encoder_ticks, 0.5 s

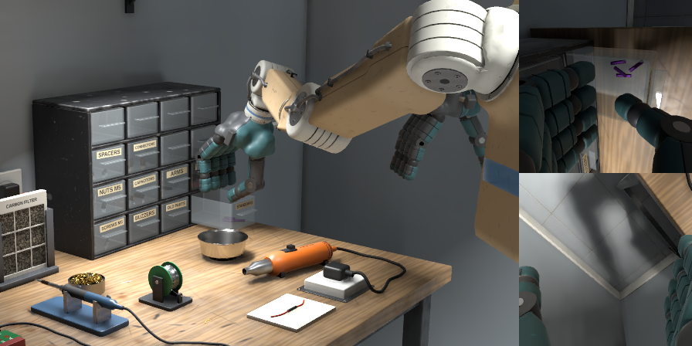R joints 68 -7 54 7 -115 -64, 644 3 170, 0 0 -100, 0 100 0, 156, tips 0 -96 181, 43 93 184, 14 93 184, -14 93 184, -43 93 184. L joints 58 25 41 5 -79 42, 777 445 100, 32 30 -90, -64 -63 -44, 21, tips 0 25 180, 43 -22 183, 14 -22 183, -14 -22 183, -43 -22 183. Torso joints 474. Camera -1039 670 556, 96 -16 -23, -16 -99 2
2821,1972,2663,2129,737,1315,156,0,-96,181,43,93,184,14,93,184,-14,93,184,-43,93,184,2712,2335,2514,2101,1153,2524,21,0,25,180,43,-22,183,14,-22,183,-14,-22,183,-43,-22,183,474

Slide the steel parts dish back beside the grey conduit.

2821,1972,2663,2130,737,1315,156,0,-96,181,43,93,184,14,93,184,-14,93,184,-43,93,184,2669,2320,2666,2086,991,2641,22,0,25,180,43,-22,183,14,-23,183,-14,-22,183,-43,-22,183,474
